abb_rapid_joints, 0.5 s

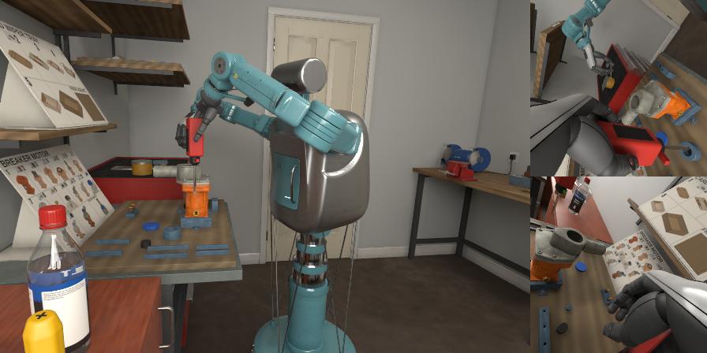R joints 130 69 -100 124 91 -68 33, 450 -245 267, 0 0 -100, 91 42 0, 13, tips 15 33 124, 24 61 125, 6 61 125. L joints 105 45 -65 101 106 -73 -40, 505 129 329, 41 -5 -91, 4 100 -3, 36, tips 15 -20 124, 22 -72 125, 5 -71 126. Torso joints 295. Base. Camera 704 1027 392, -42 -89 -19, -91 42 3
T_ROB_R: MoveAbsJ [130.3,69.0,-100.1,123.7,91.4,-68.5,32.7], vmax, fine, tool0;
T_ROB_R: g_MoveTo 13.3;
T_ROB_R: Set_thumb [15.4,32.7,124.4];
T_ROB_R: Set_index [23.8,60.9,125.2];
T_ROB_R: Set_middle [5.8,61.0,125.4];
T_ROB_L: MoveAbsJ [105.0,45.4,-65.4,100.6,105.7,-73.3,-40.5], vmax, fine, tool0;
T_ROB_L: g_MoveTo 36.4;
T_ROB_L: Set_thumb [15.5,-20.2,124.3];
T_ROB_L: Set_index [22.2,-71.8,125.3];
T_ROB_L: Set_middle [4.6,-71.4,125.5];
Set_torso [294.5];
Set_base [0.0,0.0,0.0];

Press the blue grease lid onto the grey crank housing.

T_ROB_R: MoveAbsJ [130.3,69.0,-100.1,123.7,91.4,-68.5,32.8], vmax, fine, tool0;
T_ROB_R: g_MoveTo 13.0;
T_ROB_R: Set_thumb [15.5,33.0,124.4];
T_ROB_R: Set_middle [5.8,61.7,125.5];
T_ROB_L: MoveAbsJ [102.2,46.2,-62.6,96.2,112.7,-77.6,-54.5], vmax, fine, tool0;
T_ROB_L: g_MoveTo 21.1;
T_ROB_L: Set_thumb [19.1,-47.3,116.3];
T_ROB_L: Set_index [21.0,-53.7,120.3];
T_ROB_L: Set_middle [4.5,-64.0,123.4];
Set_base [0.0,0.2,0.0];
